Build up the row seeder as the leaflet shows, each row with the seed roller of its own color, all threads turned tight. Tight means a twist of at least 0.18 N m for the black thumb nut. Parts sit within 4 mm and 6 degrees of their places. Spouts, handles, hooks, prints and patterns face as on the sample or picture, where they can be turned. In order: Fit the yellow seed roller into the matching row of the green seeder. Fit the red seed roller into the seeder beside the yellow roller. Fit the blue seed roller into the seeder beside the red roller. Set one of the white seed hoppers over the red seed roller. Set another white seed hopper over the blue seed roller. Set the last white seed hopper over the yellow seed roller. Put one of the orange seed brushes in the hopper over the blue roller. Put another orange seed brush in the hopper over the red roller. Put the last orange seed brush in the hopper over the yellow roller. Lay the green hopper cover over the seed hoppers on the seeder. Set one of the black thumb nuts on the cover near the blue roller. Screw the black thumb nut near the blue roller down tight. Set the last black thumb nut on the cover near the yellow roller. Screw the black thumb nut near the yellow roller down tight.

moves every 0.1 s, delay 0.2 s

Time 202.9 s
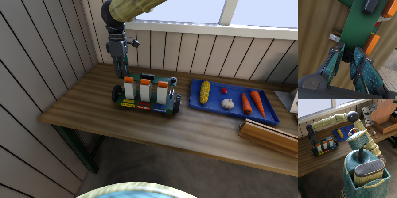C542 R467580388500600500481500402023e546484305

R500499500500502500490
hold
hold
hold
hold
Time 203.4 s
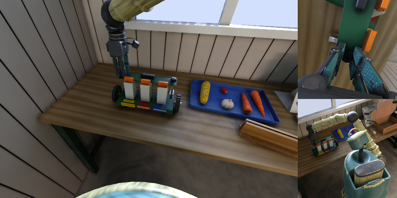C542 R468580388500600500473500404022e545484304

hold
hold
R500498500500519500500e507503505
R500498500500533500500e509505506
R500498500500527501500
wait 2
R500499500500504500500
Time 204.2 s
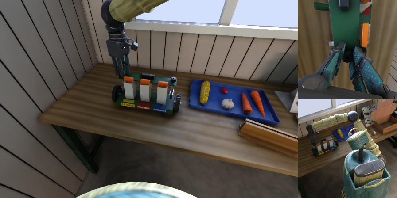C542 R468580388500600500447500415022e548485306

R500499500500504500510
R500499500500504500507
hold
hold
R500499500
R500497500
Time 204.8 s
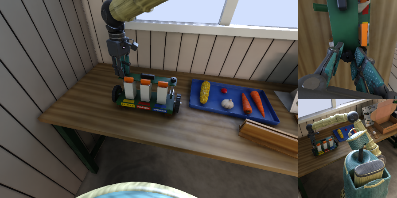C542 R468580388500600500444500417028e547485306

R499494500
R499487500
R500480500500500500540
R500472499500500500540
R500466499500500500540
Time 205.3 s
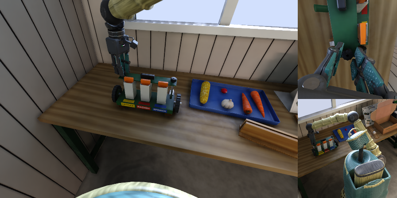C542 R467578388500600500443500418028e547484305

R500461500500500500540
R500460500500500500540
R500469500
R500480500
R499491500
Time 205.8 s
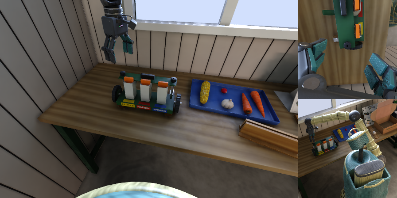C542 R467558388500600500443500418106e548480300

R499497500
hold
hold
hold
hold
R500501500
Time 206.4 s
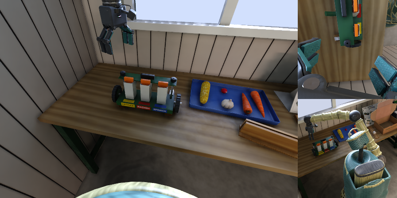C542 R467553388500600500443500418112e547479299

hold
hold
hold
hold
hold
hold
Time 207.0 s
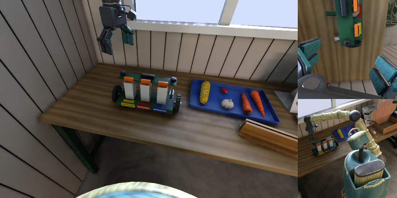C542 R467553388500600500443500418112e547479299

hold
hold
hold
hold
hold
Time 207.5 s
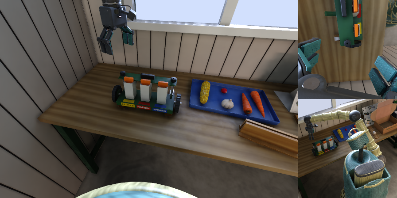C542 R467553388500600500443500418112e547479299

done
